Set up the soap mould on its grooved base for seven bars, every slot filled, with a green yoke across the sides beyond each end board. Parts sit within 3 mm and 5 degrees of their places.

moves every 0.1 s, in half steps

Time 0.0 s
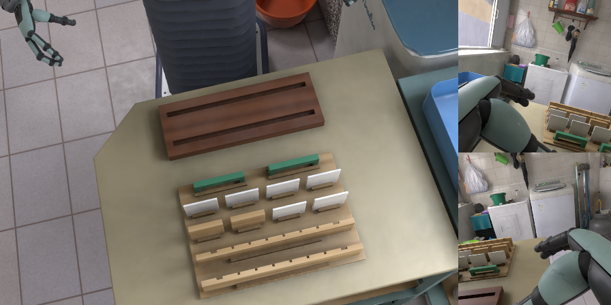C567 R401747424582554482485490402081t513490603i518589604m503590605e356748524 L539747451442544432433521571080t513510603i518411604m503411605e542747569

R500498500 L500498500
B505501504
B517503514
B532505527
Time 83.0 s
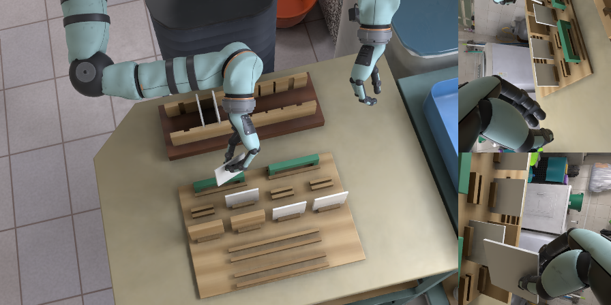C567 R487771365449571452568500426000t513533604i518546605m503543604e419741401 L559767398542585468561500579012t513473605i517449605m504448605e605705480

R563490558501462498500
R563490558500462500500
R564490557500464500500
R564492557503464499500
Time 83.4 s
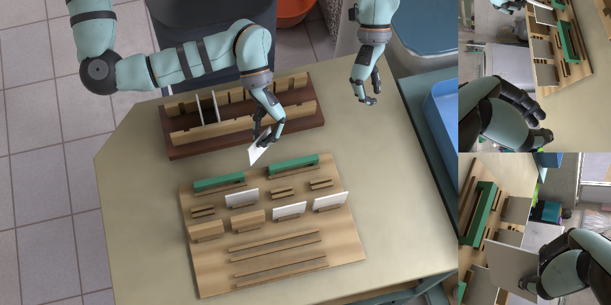C567 R502770377464571440586500448000t513533604i518546605m503543604e425739401 L559766398542585468561500579012t513473605i517449605m504448605e605705480

R560492557501462498500e525480494
R546492557501462498500
R528494557500462500500
R512496559500462500500
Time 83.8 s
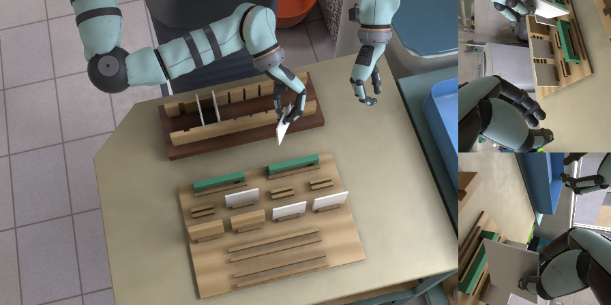C567 R514769389482571432597500475000t513533604i518546605m503543604e429736400 L559767398542585468561500579012t513473605i517449605m504448605e605705480

R501500558501462498500
R493502558503462499500
R484502559502464501500
R482502558500466500500e470488493
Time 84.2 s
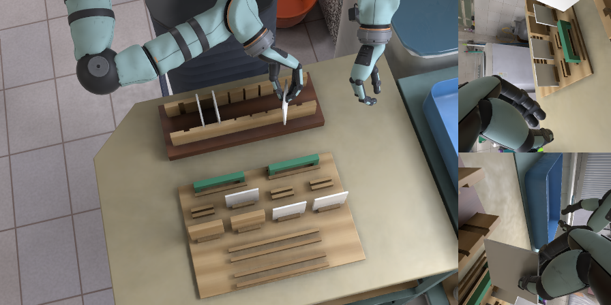C567 R514770402502572430600500503000t513533604i518546605m503543604e424735399 L559766398542585467561500579012t513473605i517449605m504448605e605705480

R482504553500468500500
R484508543500476500500
R489510532502486501500
R494506517
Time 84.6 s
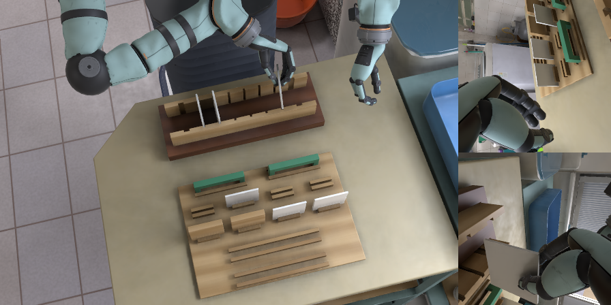C567 R512772412515572432598500521000t513533604i518546605m503543604e420735398 L559766398542585467561500579012t513473605i517449605m504448605e605705480

R496500505
hold
hold
R497496505496490505500
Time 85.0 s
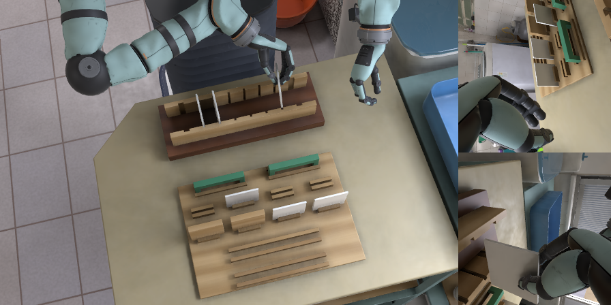C567 R511772412515572432598500522000t513533604i518546605m503543604e419735398 L559767398542585468561500579012t513473605i517449605m504448605e605705480

R497498507489482508500
R497502507489482510500
R497506507491486509500
R497506505496492505500
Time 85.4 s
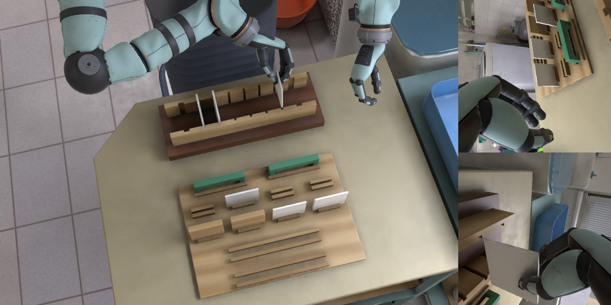C567 R511773413519568429594509533000t513533604i518546605m503543604e420731397 L559766398542585467561500579012t513473605i517449605m504448605e605705480

R498504504
R498504504498500499500
R496504503
R496502505
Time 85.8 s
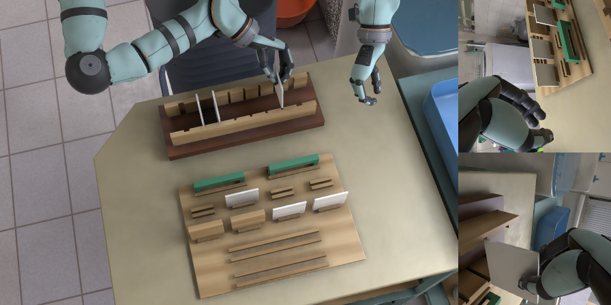C567 R511775413519567428593510534000t513533604i518546605m503543604e420732397 L559767398542585468561500579012t513473605i517449605m504448605e605705480

R497500505
R498500504504500502500
R498500499508500502500
R500500496508500502500
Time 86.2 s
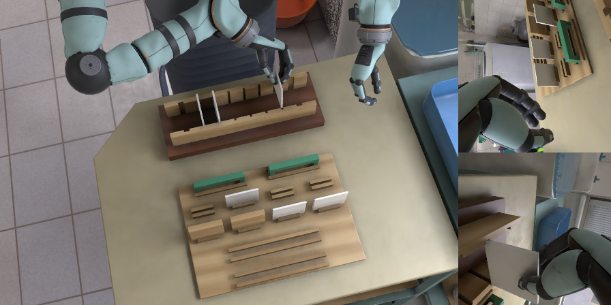C567 R511775414519569430593509535000t513533604i518546605m503543604e420732397 L559766398542585467561500579012t513473605i517449605m504448605e605705480

R498502495508500502500
R498504495508500502500
R500506496506500501500
R499504497
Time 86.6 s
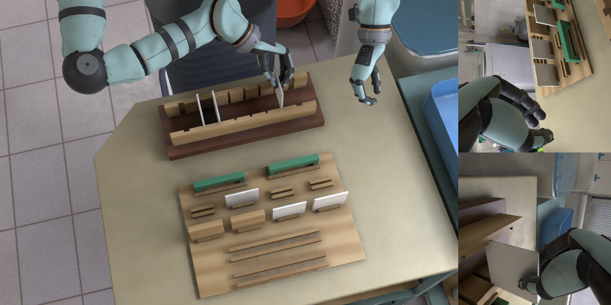C567 R511777412518573434593509535000t513533604i518546605m503543604e419731397 L559766398542585468561500579012t513473605i517449605m504448605e605705480

hold
hold
R497512501
R497526501500498500500
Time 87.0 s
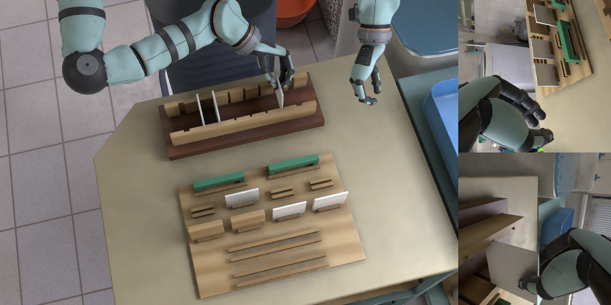C567 R511779412518574435593508535000t513533604i518546605m503543604e419732397 L559766398542585467561500579012t513473605i517449605m504448605e605705480

R497532501e498514504
R497530501 Le498494495
R499520502
R497512501
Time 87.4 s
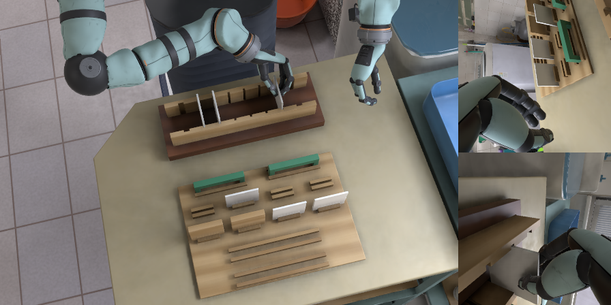C567 R512785412518574435593509536000t513533604i518546605m503543604e419735399 L559766398542585467561500579012t513473605i517449605m504448605e605704480

R496506503
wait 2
Rt499501500i500499500m501500500
Rt499500500i500499500m500499500
Rt500499500i500501500m500501500
Rt500499500i500501500m499501500
Rt500498500i500502500m500502500
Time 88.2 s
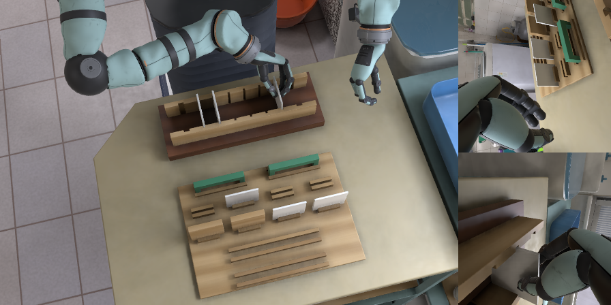C567 R511786412518574435593509536003t513531605i518548606m503545604e418736399 L559767398542585468561500579012t513473605i517449605m504448605e605704480

Rt500497500i500503500m500503500
Rt500496499i500505499m500506500
Rt500497500i500503500
Rt500498500i500502500m501504501
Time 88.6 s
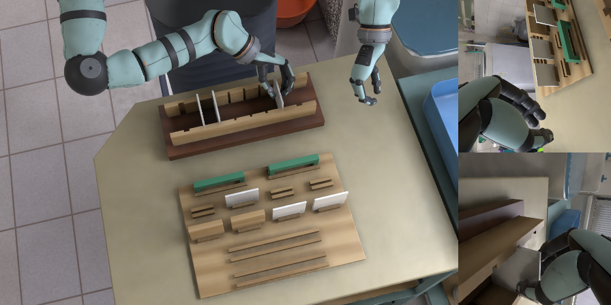C567 R511787412518574435593509536011t513527604i518552605m503550604e418736399 L559766398542585467561500579012t513473605i517449605m504448605e605704480

hold
R499486502
R497466501
R495452496500506500500
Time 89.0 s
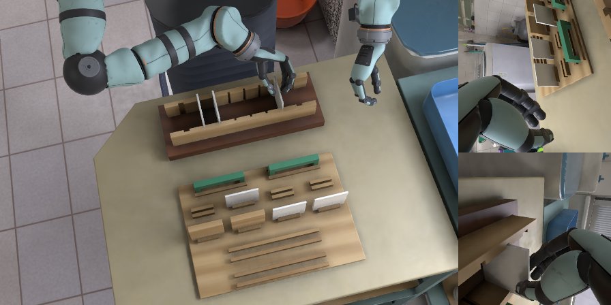C567 R511782412518574435593508535012t513527605i518552605m504552605e418734398 L559766398542585468561500579012t513473605i517449605m504448605e605704480

R491448487498514499500
R487458476498524499500
R484478468498532499500
R485492466499536497500
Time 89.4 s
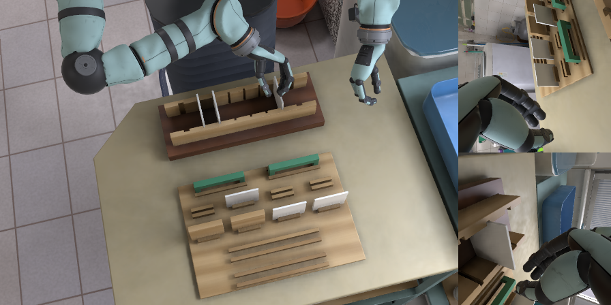C567 R508775406505573432598508516012t513527605i518552605m504552605e419732397 L559766398542585468561500579012t513473605i517449605m504448605e605704480

R483498466497538496500
R484498464496538498500e511518505
R484498464496538498500e514514504
R484498464498538499500
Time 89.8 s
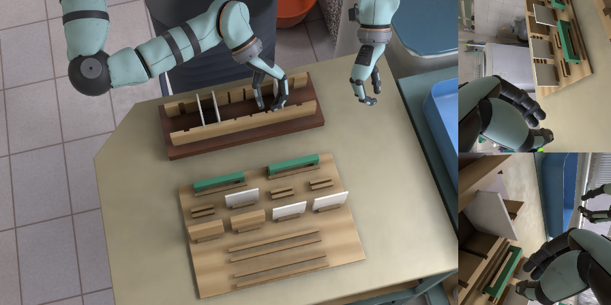C567 R505776398487572432599506487012t513527605i518552605m504552605e420736399 L559767398542585468561500579012t513473605i517449605m504448605e605705480

R484498464498538499500
R483498466496536498500
R484498464496536498500
R484498464498538499500
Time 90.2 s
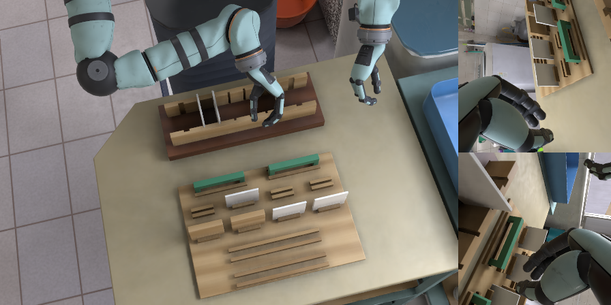C567 R501776389469572438592505460012t513527605i518552605m504552605e423741401 L559766398542585467561500579012t513473605i517449605m504448605e605705480

R484498464498538499500
R484498464496536498500
R484498464496536498500e519512511
R485498462496538498500
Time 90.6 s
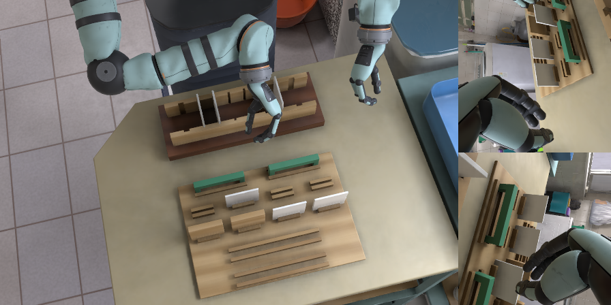C567 R497776381453571448577504436012t513527605i518552605m504552605e426745404 L559766398542585467561500579012t513473605i517449605m504448605e605705480

R483496461496538498500
R482498463498536499500
R482498463498536499500
R483498461496536498500
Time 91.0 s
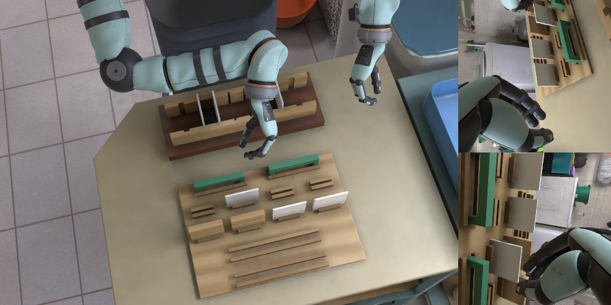C567 R493776372441571463555503417012t513527605i518552605m504552605e431748407 L559767398542585468561500579012t513473605i517449605m504448605e605705480

R483498461496536498500
R484498459496538498500e530492503
R484502455496538498500e533484500
R487508452498530499500e532476497
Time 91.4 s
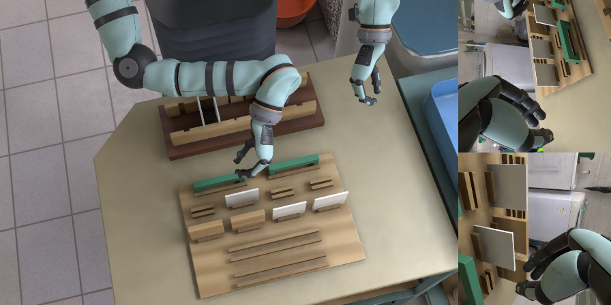C567 R490777363433571480529501404012t513527605i518552605m504552605e438748408 L559766398542585468561500579012t513473605i517449605m504448605e605705480

R495516449499520497500
R502518454497510496500
R502514463
R501510478498500499500
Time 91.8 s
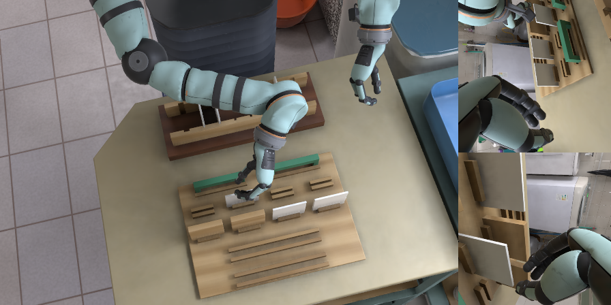C567 R490782354432572485522500402012t513527605i518552605m504552605e444742407 L559767398542585468561500579012t513473605i517449605m504448605e605705480

hold
R500496500
hold
hold
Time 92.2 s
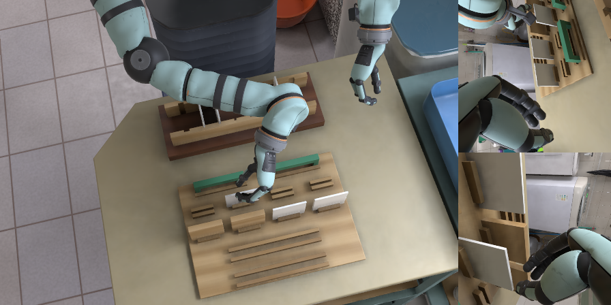C567 R490782353432572485522500402012t513527605i518552605m504552605e445741407 L559766398542585467561500579012t513473605i517449605m504448605e605704480

R497510501t500498500i500502500m500502500
R499522502501498498500
R498526504m500502500
R498526504500500500500
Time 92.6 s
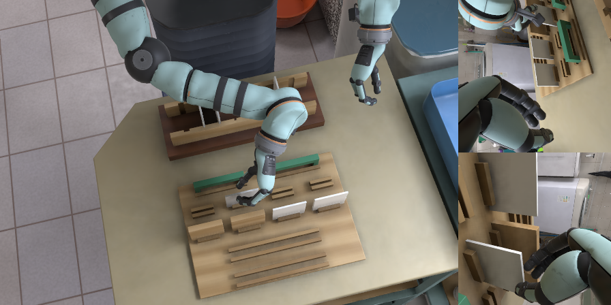C567 R491787353432572484522500403016t513525605i518553605m504553605e445742408 L559767398542585468561500579012t513473605i517449605m504448605e605705480

R496524503
R497518501
hold
R496500503
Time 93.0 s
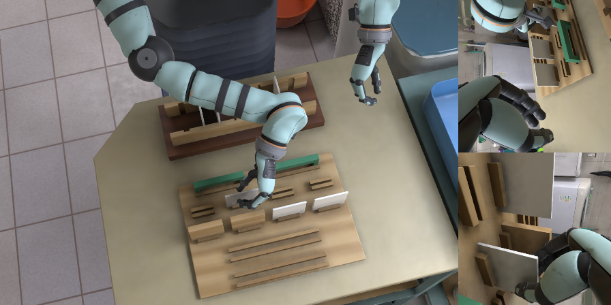C567 R491791353432572484522500403016t513525605i518554605m504554605e447743409 L559767398542585468561500579012t513473605i517449605m504448605e605705480

hold
hold
Rt500506500i500494500m500494500
Rt501509499i500491499m500490498
Ri500491498
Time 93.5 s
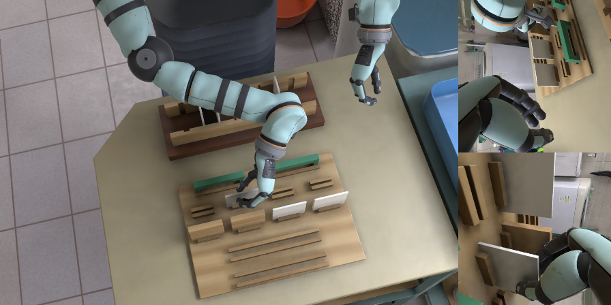C567 R491791353432572484522500403008t513529605i518549606m504549605e447743409 L559766398542585467561500579012t513473605i517449605m504448605e605705480

Ri500494499
Rt500504499m500497499
Rt500507499i499495499m500496499
Rt500510498i499494498m500495499
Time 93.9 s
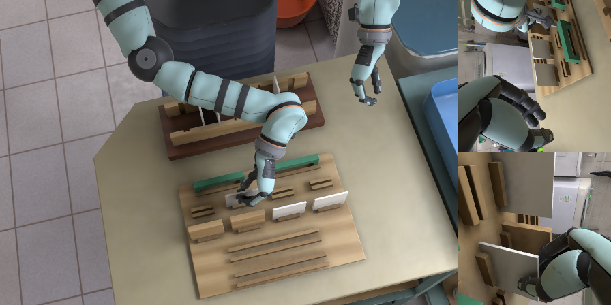C567 R491791353432572484522500403001t513532604i518545605m503545604e446743409 L559766398542585468561500579012t513473605i517449605m504448605e605705480

Rt500513497i499493497m500494498
Rt500515496i499492496m501494497
Rt501517495m501493496
hold
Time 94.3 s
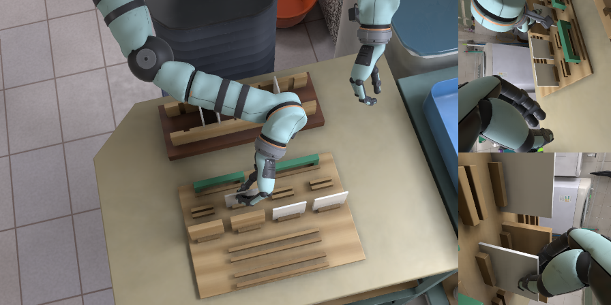C567 R491791353432572484522500403000t513533605i517544605m504544605e447743409 L559766398542585468561500579012t513473605i517449605m504448605e605705480

hold
R499476502
R498454504500498500500
R497438507500488500500e468486478
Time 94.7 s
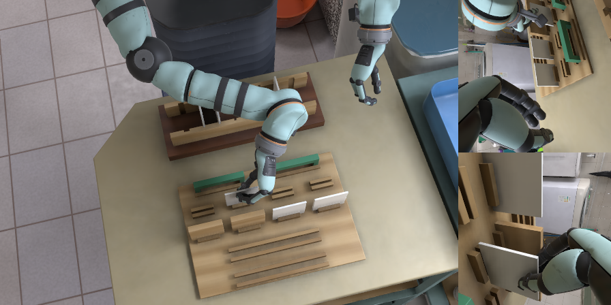C567 R491786353432572484523500403000t513533606i517545605m504544605e445742408 L559767398542585467561500579012t513473605i517449605m504448605e605705480

R496430514500476500500
R502440525500468500500
R508456535500464500500
R514472542500464500500
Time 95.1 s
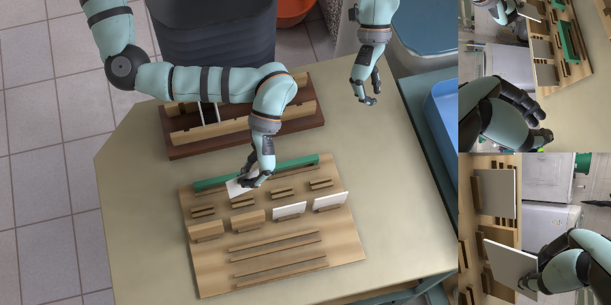C567 R492774358438572469545500411000t513533606i517545605m504544605e435741404 L559766398542585467561500579012t513473605i517449605m504448605e605705480

R519482544500464500500
R522488548500462500500e477490492
R522490548500462500500e478488490
R521492550500464500500e482488492
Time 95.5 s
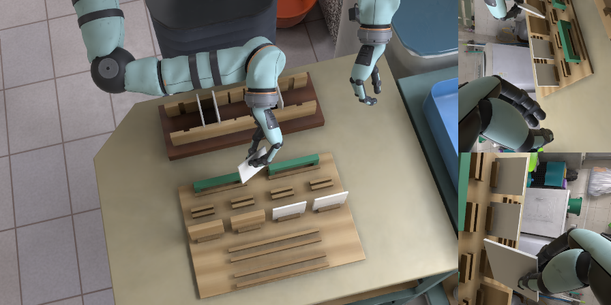C567 R497771367450572452568499427000t513533606i517545605m504544605e429740402 L559766398542585467561500579012t513473605i517449605m504448605e605704480

R521492550500464500500
R522490548502462501500
R520492547502462501500
R517492548500462500500
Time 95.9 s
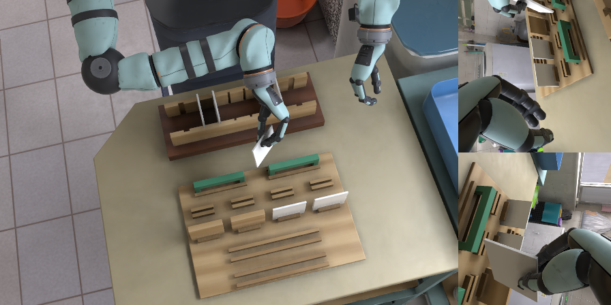C567 R503770377465572440586500449000t513533606i517545605m504544604e425738400 L559767398542585467561500579012t513473605i517449605m504448605e605704480

R515492549500464500500
R511494552500464500500
R504496553500462500500
R499496555503462499500e474482490
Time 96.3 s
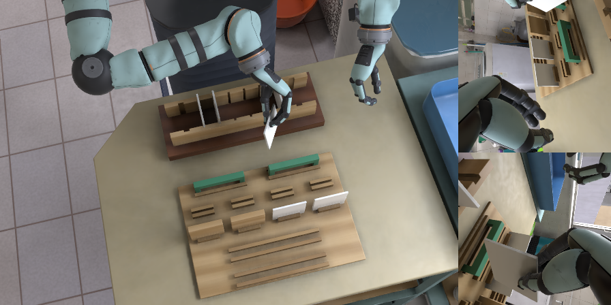C567 R506769388483571432597500475000t513533606i517545605m504544604e421736399 L559767398542585467561500579012t513473605i517449605m504448605e605704480

R494498555503462499500e471482491
R487502556500462500500e468488494
R484502559500464500500e467490495
R482504558502466501500e468490498
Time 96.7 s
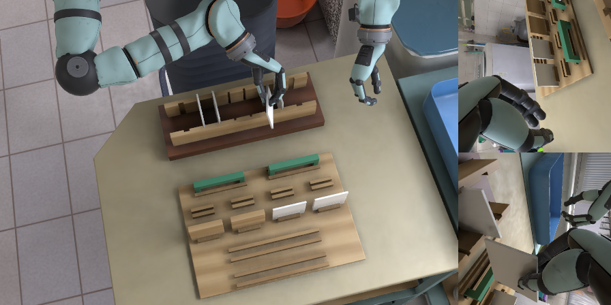C567 R505770400503571430600500503000t513533606i517545605m504544604e414733397 L559767398542585468561500579012t513473605i517449605m504448605e605705480

R483506556502468501500e471492500
R485508546500476500500
R489508532500486500500
R494506517
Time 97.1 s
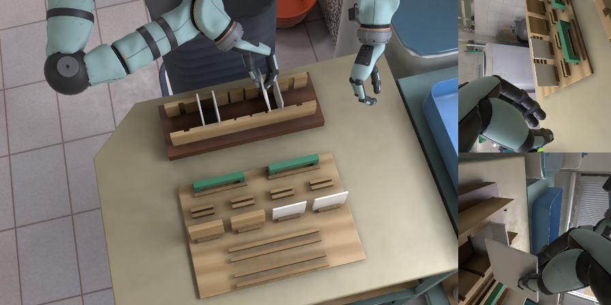C567 R503772410515572432598500522000t513533606i517545605m504544604e410733398 L559766398542585467561500579012t513473605i517449605m504448605e605704480

hold
hold
R497496501
R497496501499500502500
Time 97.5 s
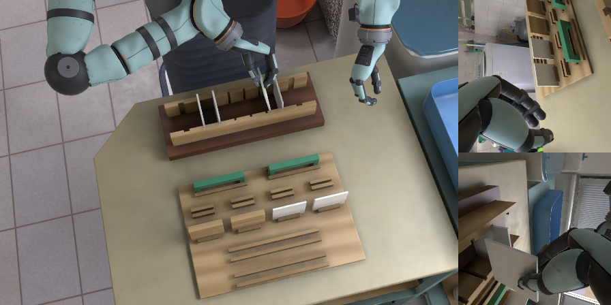C567 R502772410515572432598500522000t513533606i517545605m504544604e410733398 L559767398542585468561500579012t513473605i517449605m504448605e605704480

R497496505493498510500
R500498509488496516500
R500502509487498518500
R499504506488498516500
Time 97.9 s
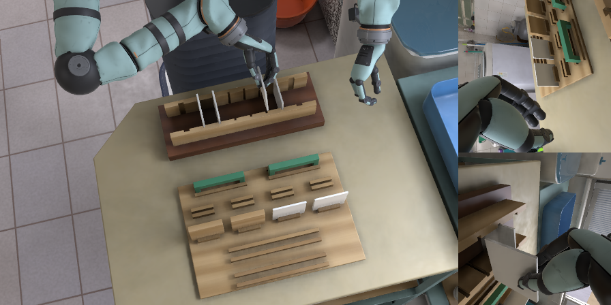C567 R503773411508567426596513523000t513534606i517546605m504544604e415732397 L559767398542585468561500579012t513473605i517449605m504448605e605704480

R499502506
hold
hold
hold
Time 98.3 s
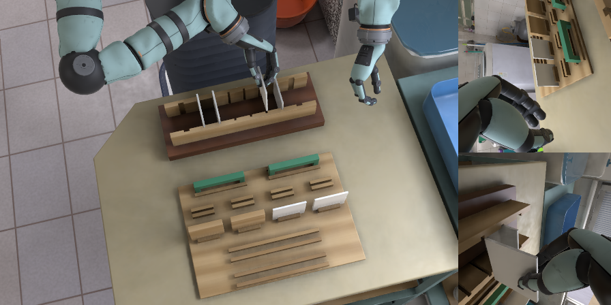C567 R503773412507566425596516524000t513534606i517546605m504544604e417731397 L559766398542585468561500579012t513473605i517449605m504448605e605704480

R497498501499500502500
hold
R496500503498498499500
R496502503
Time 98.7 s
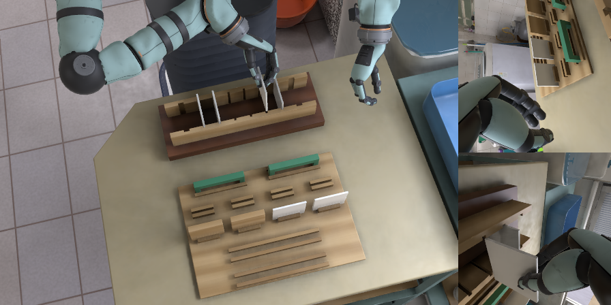C567 R502774412508566425596517524000t513534606i517546605m504544604e417732397 L559767398542585468561500579012t513473605i517449605m504448605e605704480

R496504503498500499500
R498504504
R497502505
R497500507
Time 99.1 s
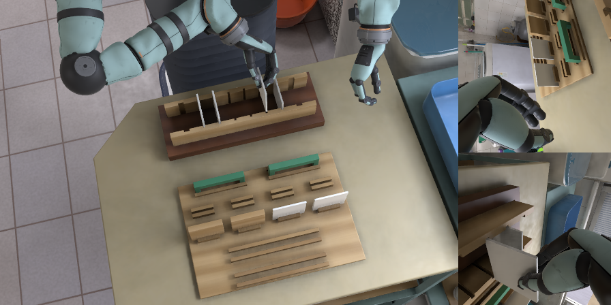C567 R502775412507565424596517524000t513534606i517546605m504544604e417733397 L559767398542585467561500579012t513473605i517449605m504448605e605704480

R498500504504500502500
R498500499508500502500
R498500495508500502500
R498502495508500502500
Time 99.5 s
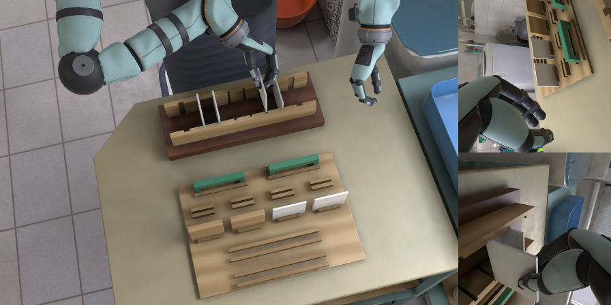C567 R502776412507569428595517525000t513534606i517546605m504544604e417732397 L559766398542585468561500579012t513473605i517449605m504448605e605704480

R500506496506500501500
R500508496506500501500
hold
hold
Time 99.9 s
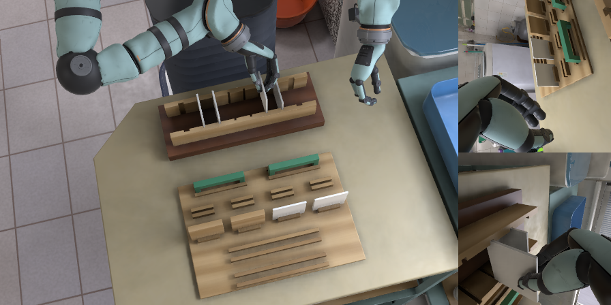C567 R503777411506572430595516525000t513534606i517546605m504544604e416732397 L559767398542585468561500579012t513473605i517449605m504448605e605704480

hold
R498512499502500501500
R498528499e499508502
R497532501
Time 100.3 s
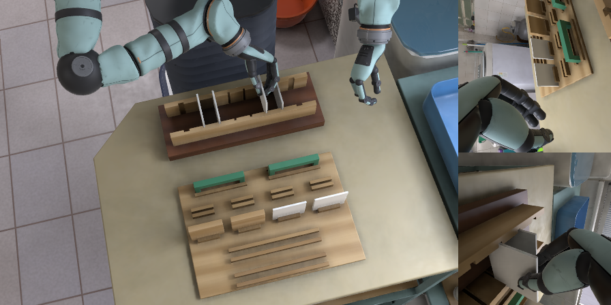C567 R503782410506572431595517525000t513534606i517546605m504544604e416733397 L559767398542585468561500579012t513473605i517449605m504448605e605705480

R497530501
R497522501
R498512504
R498504504
